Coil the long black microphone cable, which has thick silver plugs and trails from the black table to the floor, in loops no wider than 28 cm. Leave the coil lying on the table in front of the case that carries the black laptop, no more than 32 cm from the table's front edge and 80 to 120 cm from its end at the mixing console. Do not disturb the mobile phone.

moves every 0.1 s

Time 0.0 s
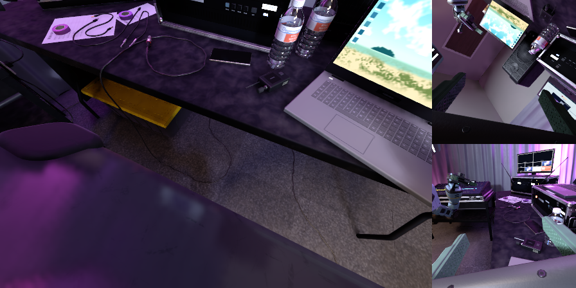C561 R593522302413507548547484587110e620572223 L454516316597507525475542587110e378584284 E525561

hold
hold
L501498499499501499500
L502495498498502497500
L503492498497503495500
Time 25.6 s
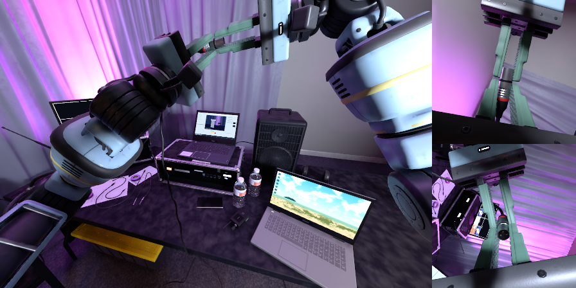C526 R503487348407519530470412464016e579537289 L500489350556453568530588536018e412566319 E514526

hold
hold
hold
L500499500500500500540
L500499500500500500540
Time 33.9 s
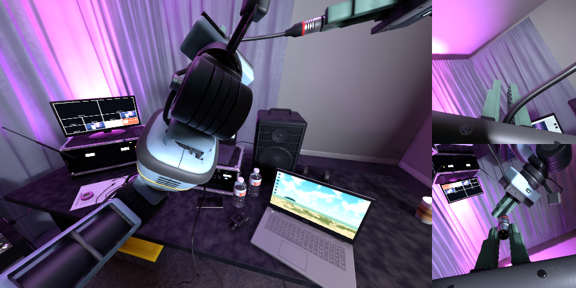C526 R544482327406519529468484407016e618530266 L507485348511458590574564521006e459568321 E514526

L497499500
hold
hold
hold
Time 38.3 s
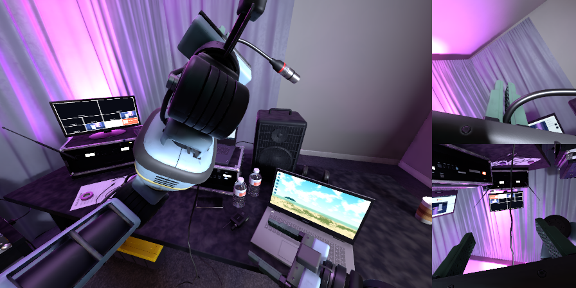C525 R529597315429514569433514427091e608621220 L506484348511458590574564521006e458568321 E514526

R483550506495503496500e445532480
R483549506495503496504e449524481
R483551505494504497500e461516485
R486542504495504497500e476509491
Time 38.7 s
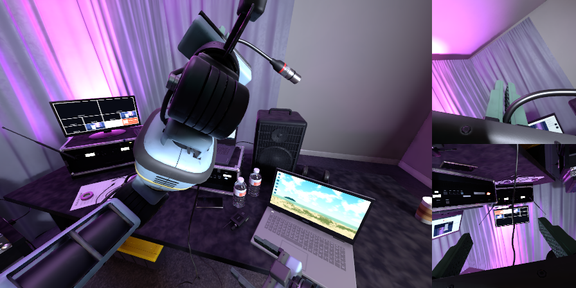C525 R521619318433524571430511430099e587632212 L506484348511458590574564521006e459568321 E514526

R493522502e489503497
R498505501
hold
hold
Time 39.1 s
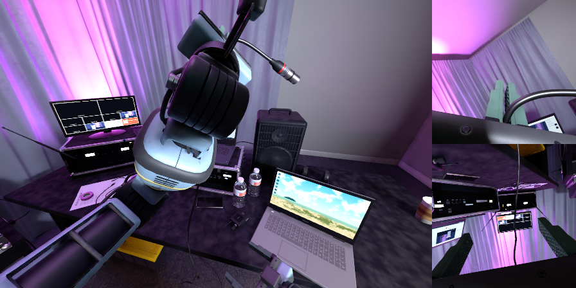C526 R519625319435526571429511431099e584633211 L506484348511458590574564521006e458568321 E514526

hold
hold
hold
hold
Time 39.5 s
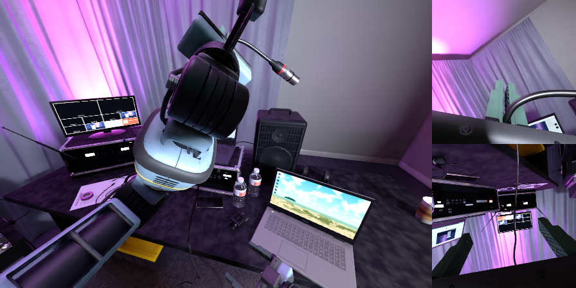C526 R519625318435526571429511431099e584633211 L506484348511458590574564521006e458568321 E514526

hold
hold
hold
hold
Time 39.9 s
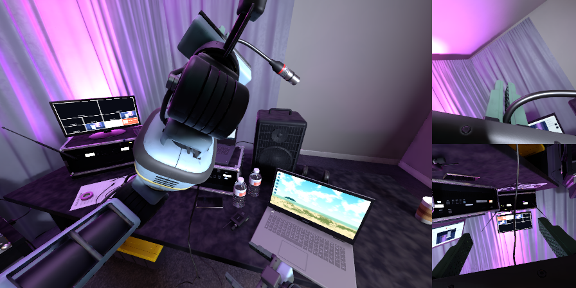C526 R519625318435526571429511431099e584633211 L506484348511458590574564521006e458568321 E514526

hold
hold
R484498513499500499494e474505514
R468496525497501497488e451508527
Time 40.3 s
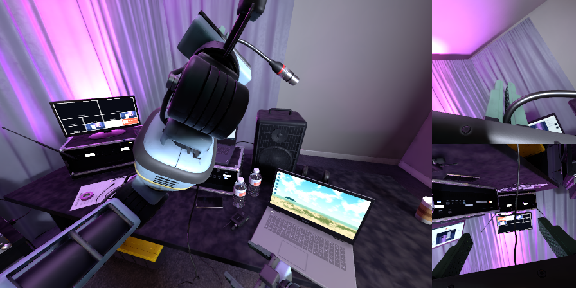C525 R516624321435527571429511431096e579634214 L506484348511458590574564521006e458568321 E514526

R462494530496501496500e450504534
R463495529497501496494e453499533
R463494529497501497500e456494532
R463495528497500497493e463490534
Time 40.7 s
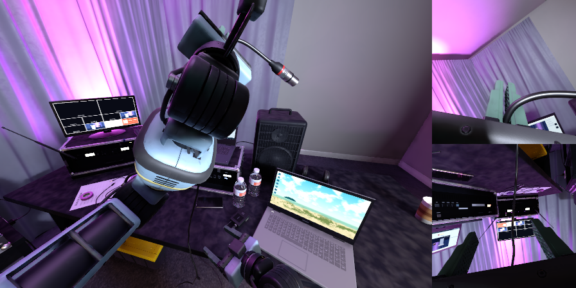C526 R500622334438534570428511431081e558634228 L506484348511458590574564521006e458568321 E514526

R463494528497500496500e480487539
R463496528497501496485e493484543
R468499527498501497500e495483539
R473503524498500499479e497483533
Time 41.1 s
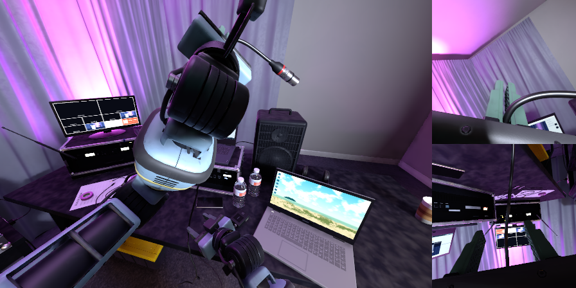C526 R484620346440540569429513431059e552627246 L506484348511458590574564521006e458568321 E514526

R477508522499500500500e499485528
R481510521e499486523
R490509512e500492513
Re501497504
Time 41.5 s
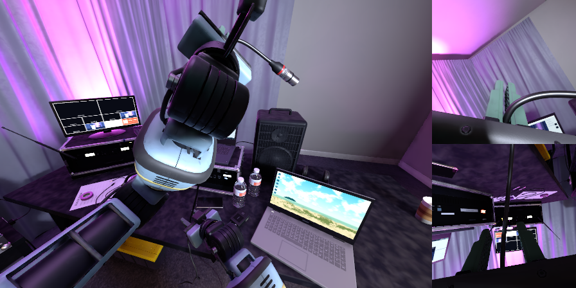C526 R476624355440541569429513431039e552621255 L506484348511458590574564521006e459568321 E514526

hold
R501500499500500500461
hold
R500500501
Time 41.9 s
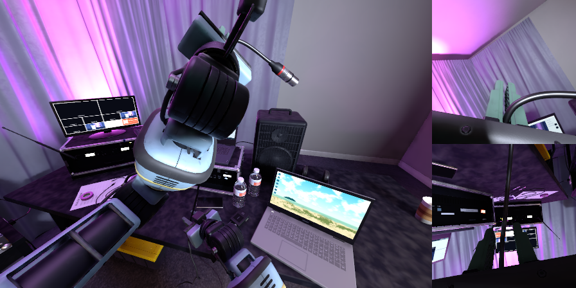C526 R476624355440541569429512431020e552622256 L506485348511458590574564521006e458568321 E514526

hold
hold
hold
hold
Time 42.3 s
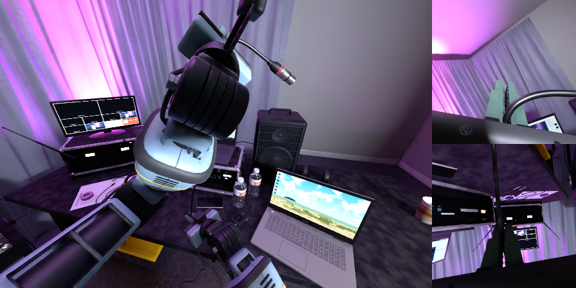C526 R476624355440541569429512431005e552621256 L506485348511458590574564521006e458568321 E514526

hold
hold
hold
hold
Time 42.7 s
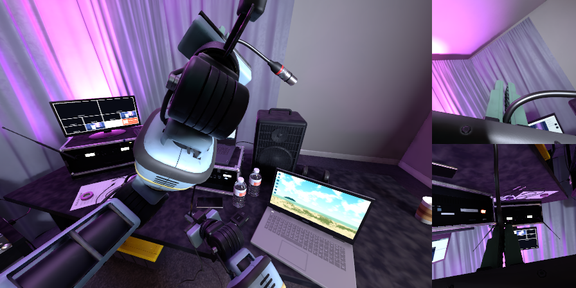C526 R476624355440541569429512431005e552621256 L506484348511458590574564521006e458568321 E514526

R523495496507496490500e513506494
R546489492514492481500e528510489
R554487490517490478500
R553486491518490478500
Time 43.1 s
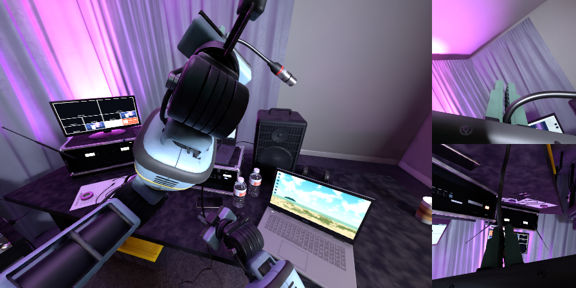C525 R492620352443542570441539429005e563624253 L506484348511458590574564521006e458568321 E514526

R553486491517490478500
R553486491517490478500e561488498
R551484493517489477500e562481500
R549481494517488476500e558474501
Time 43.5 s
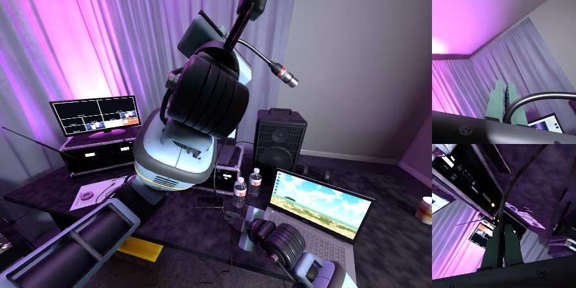C525 R515614348447543573472572437005e589619252 L506484348511458590574564521006e458568321 E514526

R545473498517487473500e554466506
R540466501517486470500e549458511
R538463503517485469500e544453512
R537462504517484469500e539452508
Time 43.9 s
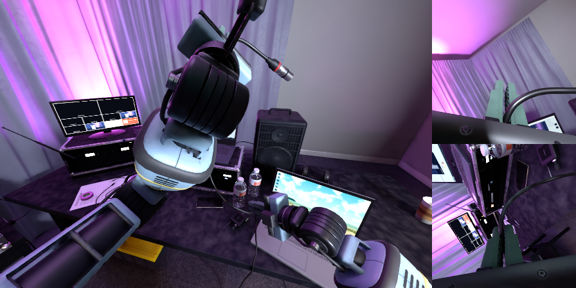C526 R534600348451547574520588457005e611602255 L506484348511458590574564521006e458568321 E514526

R537461504517484469500e534452504
R537460505518484468500e530454501
R532458506518485469500e523457501
R526455506518485471500
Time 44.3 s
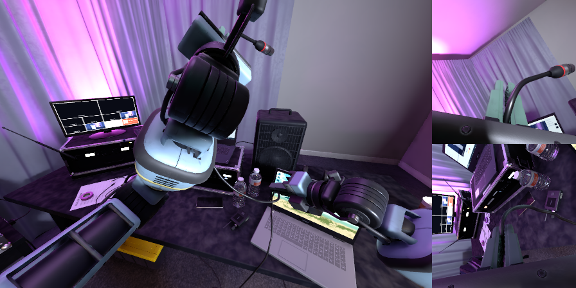C526 R550583350457550575566574489005e624581256 L506485348511458590574564521005e458568321 E514526

R518449507518485473500
R513448507518485474500
R510446507519485474500
R510445507519485474500
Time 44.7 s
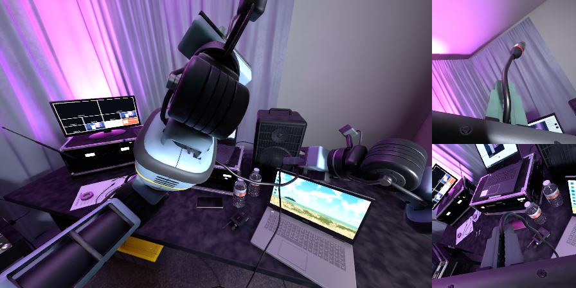C526 R556559353459546579589540523005e627566259 L506485348511458590574564521005e458568321 E514526

R509446508519486475500e501467505
R506446507520486475500
R500445505521486474500
R493445504522487474500
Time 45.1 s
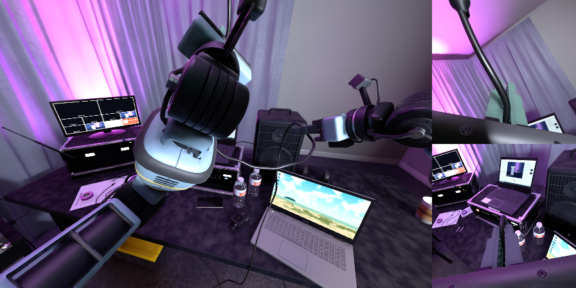C526 R559535356458539582588494548005e627552261 L506484348511458590574564521005e458568321 E514526

R489445503523487474500
R487445503524487474500
R485445503524488475500
R484446503525488475500
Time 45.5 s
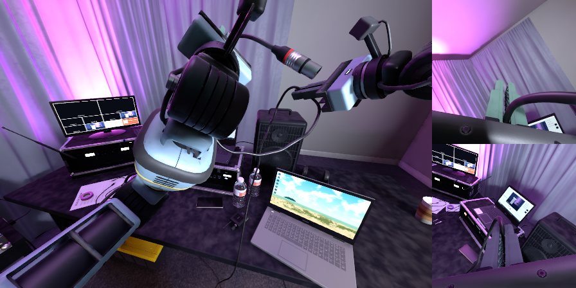C526 R553511357455527585565445552005e622541266 L506484348511458590574564521005e458568321 E514526

R478450504526488475500
R470454506527489476500
R463458509527489476500e476479514
R459462510527490477500
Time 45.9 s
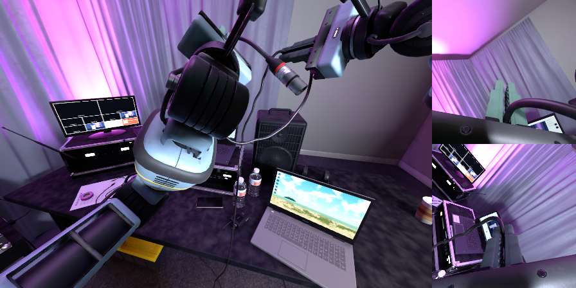C526 R541490360448512584529409530005e613532272 L506484348511458590574564521005e458568321 E514526

R455469507527491480500
R452478505525493484500
R449483503523494487500
R450488502520495489500
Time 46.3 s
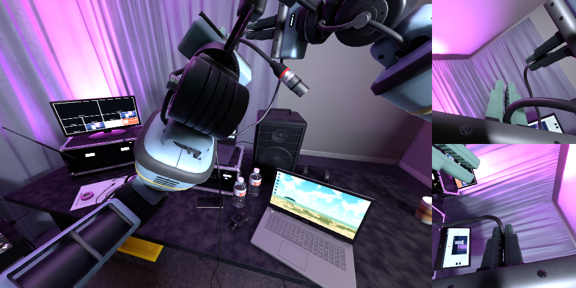C526 R519479363439496579501400495005e600527279 L506485348511458590574564521005e458568321 E514526

R469493500512497493500
R490498499
R501500499501500500500
hold
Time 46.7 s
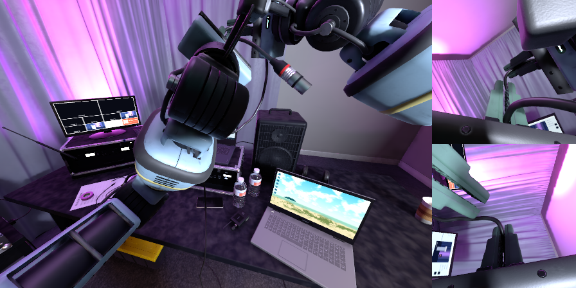C525 R511478363437491577495401484005e595526281 L506485348511458590574564521005e458568321 E514526

hold
hold
hold
hold
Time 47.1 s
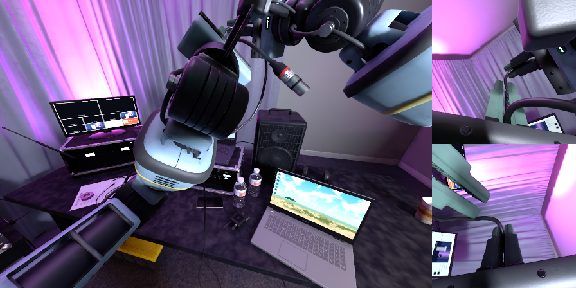C526 R511478363437491577495401484005e595526281 L506485348511458590574564521005e458568321 E514526

hold
hold
hold
hold
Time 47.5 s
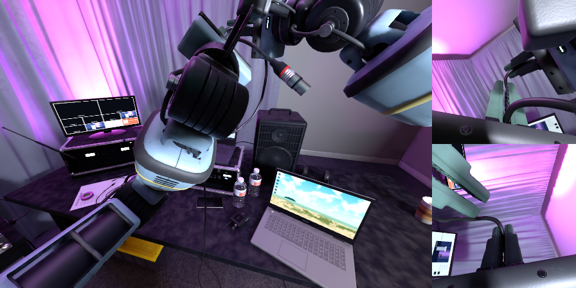C526 R511478363437491577495401484005e595526281 L506485348511458590574564521005e458568321 E514526

hold
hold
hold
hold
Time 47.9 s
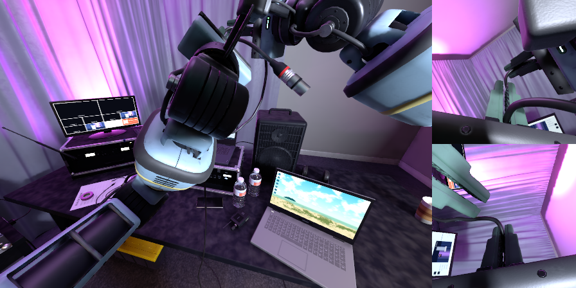C526 R511478363437491577495401484005e595526281 L506485348511458590574564521005e458568321 E514526

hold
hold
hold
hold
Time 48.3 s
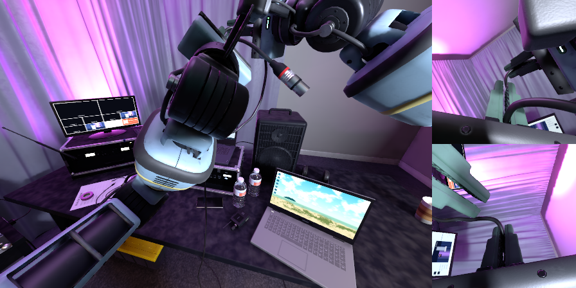C526 R511478363437491577495401484005e595526281 L506485348511458590574564521005e458568321 E514526

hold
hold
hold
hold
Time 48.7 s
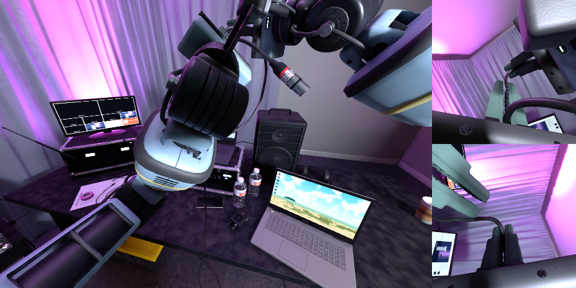C526 R511478363437491577495401484005e595526281 L506485348511458590574564521005e458568321 E514526

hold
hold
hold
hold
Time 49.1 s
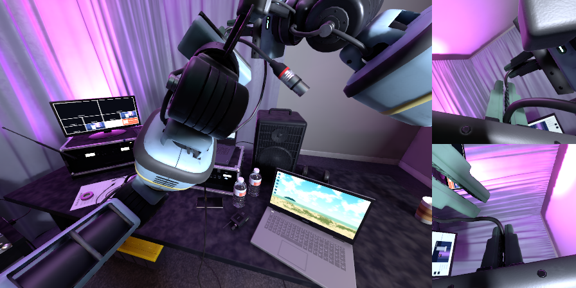C526 R511478363437491577495401484005e595526281 L506485348511458590574564521005e458568321 E514526

L500500500500500500540
L500500500500500500540
L500500500500500500540
L500500500500500500540
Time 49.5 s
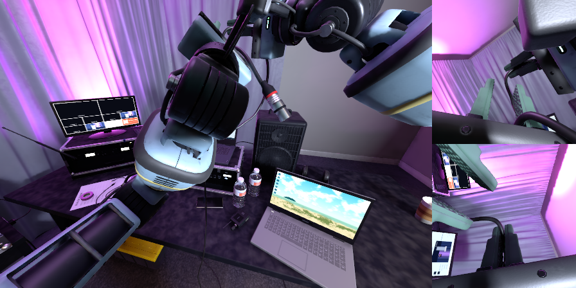C526 R511478363437491577495401484005e595526281 L506485348511458590574564521037e458569321 E514526

R500499498 L500500500500500500529
R499499489
R498499478
R498499473
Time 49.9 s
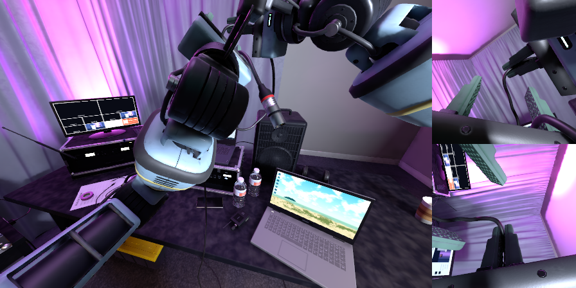C526 R511477358437491577495401484005e598527280 L506485348511458590574564521066e458569321 E514526

R498499473
R498499473
R498500474
R499500475
